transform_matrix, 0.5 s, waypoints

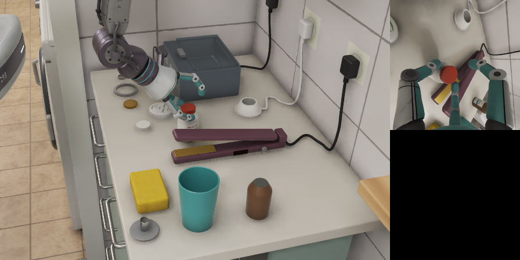R 473 151 93, 68 24 -69, 62 -69 37, 54, tips 0 -34 123, 29 16 123, -29 17 123. Camera 457 -783 658, 3 83 -56, 100 -2 2
matrix: 0.390 0.624 0.677 0.473 0.681 -0.690 0.244 0.151 0.620 0.366 -0.694 0.093; gripper: 0.054; thumb: 0.000 -0.034 0.123; index: 0.029 0.016 0.123; middle: -0.029 0.017 0.123

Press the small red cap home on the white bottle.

matrix: 0.391 0.624 0.677 0.473 0.682 -0.690 0.243 0.151 0.619 0.367 -0.695 0.093; gripper: 0.033; thumb: 0.000 -0.023 0.123; index: 0.020 0.012 0.123; middle: -0.019 0.011 0.123
